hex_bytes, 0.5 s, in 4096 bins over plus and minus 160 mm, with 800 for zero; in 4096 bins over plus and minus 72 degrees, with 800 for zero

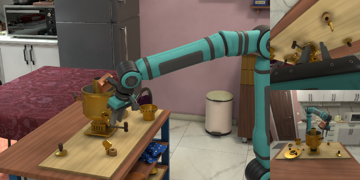R -95 586 1429, -27 93 27, -65 4 -76, 30. Camera 722, -1 31 95, 100 3 0

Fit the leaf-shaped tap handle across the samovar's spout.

89DAA99557B09EE6F8B92
